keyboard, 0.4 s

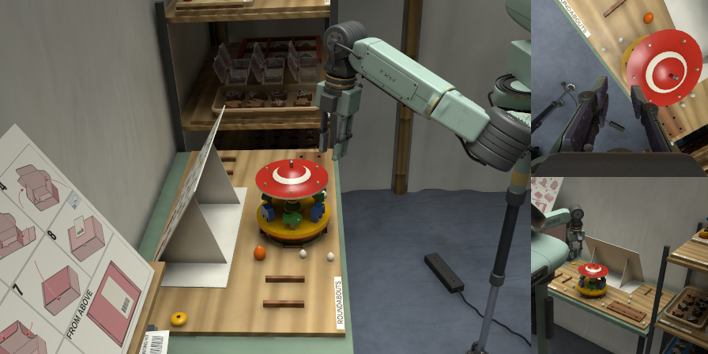R 113 631 1136, -11 99 -4, -77 -6 63, 31. Base. Camera 916, -3 53 85, 100 6 0

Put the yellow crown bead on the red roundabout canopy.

> d2 r26 s35 i1 e20 l5
